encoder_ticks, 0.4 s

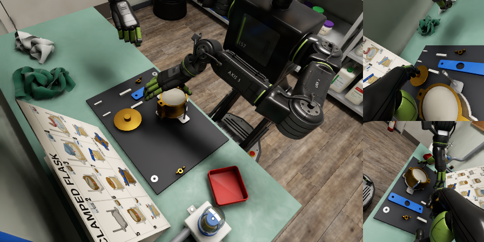R joints 101 62 -79 88 124 -87 -50, 458 -279 1074, 1 0 -100, 13 99 0, 29, tips 16 17 107, 16 78 108, 7 43 74, -10 40 66, -21 39 59. L joints 95 21 -83 104 68 -73 51, 472 -48 1006, 1 0 -100, -81 59 -1, 96, tips 15 26 114, 21 -120 115, 4 -121 116, -12 -121 112, -28 -117 92. Torso joints 374. Base. Camera 815 365 1618, -41 -40 -82, -76 64 7
3196,2754,1148,3052,3456,1056,1473,29,16,17,107,16,78,108,7,43,74,-10,40,66,-21,39,59,3134,2285,1101,3234,2827,1223,2626,96,15,26,114,21,-120,115,4,-121,116,-12,-121,112,-28,-117,92,374,0,0,2048

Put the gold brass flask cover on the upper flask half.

3192,2757,1147,3056,3455,1061,1472,29,16,17,107,16,78,108,7,43,74,-10,40,66,-21,39,59,3145,2265,1087,3221,2806,1197,2697,96,14,27,114,21,-120,115,4,-120,116,-12,-121,113,-28,-117,93,377,0,0,2048
